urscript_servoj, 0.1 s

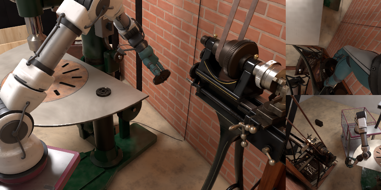R joints 36 43 27 93 -70 63 -2, 804 -436 939, -55 -73 -40, 67 -10 -74, 78, tips 17 -1 125, 21 92 126, 4 92 125, -12 87 122. Camera -241 -648 1568, 80 22 -56, 27 -96 0
servoj([0.6284, 0.7422, 0.4778, 1.6252, -1.2265, 1.0978, -0.0362])
rq_move(47)
set_thumb([0.017, -0.001, 0.125])
set_index([0.021, 0.092, 0.126])
set_middle([0.004, 0.092, 0.125])
set_ring([-0.012, 0.087, 0.122])

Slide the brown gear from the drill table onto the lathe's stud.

servoj([0.5573, 0.8093, 0.3974, 1.5384, -1.3123, 1.1986, 0.0231])
rq_move(87)
set_thumb([0.015, 0.030, 0.124])
set_index([0.020, 0.072, 0.126])
set_middle([0.004, 0.081, 0.124])
set_ring([-0.012, 0.085, 0.122])
